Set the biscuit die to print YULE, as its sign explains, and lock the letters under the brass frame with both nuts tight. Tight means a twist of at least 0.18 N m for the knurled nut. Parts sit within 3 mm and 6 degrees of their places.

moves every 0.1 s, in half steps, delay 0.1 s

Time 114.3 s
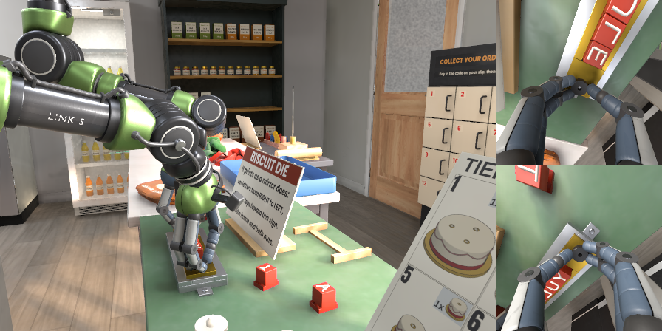C512 R481572391499600499447498415015t500483645i512514646m488516646e412484324 L468572434501600500415500447016t500519644i512486647m488487646e401485445

hold
hold
hold
hold
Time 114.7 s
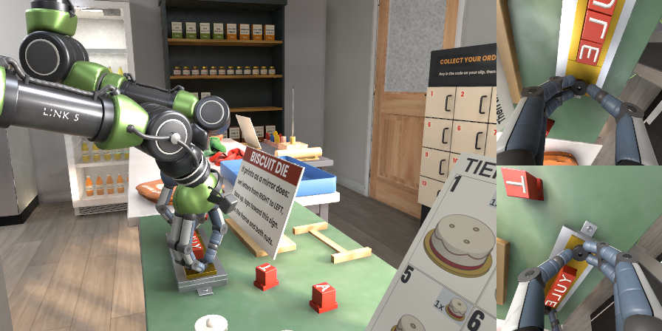C512 R481571391500600500436500423015t500483645i512514646m488516646e412484323 L468571434500600500409500459016t500519644i512486646m488486647e403485445

Rt500505498i500496499m500495498 Lt500497499i500505498m500505498
Rt500501500i500499500m500499500 Lt500499500i500501500m500501500
Rt500499500i500501500m500501500 Lt500501500i500499500m500499500
Rt500497500i500503500m500502500 Lt500503500i500497500m500498500
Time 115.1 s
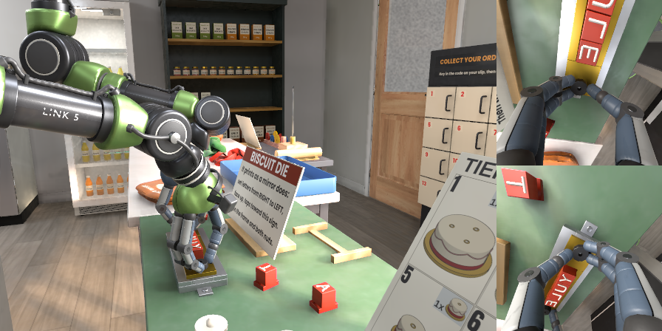C512 R481571391500600500436500423017t500482645i512515646m488517647e412484322 L468571434500600499409500459018t500520644i512485647m488485647e403485445

Rt500496500i500503500m500503500 Lm500498500
L498500500t500502500m500499499
Rt500499500i500502499m500502500 Lt500499500
Lt500497500m500501499
R500500500500488500500 L498500500502486500500
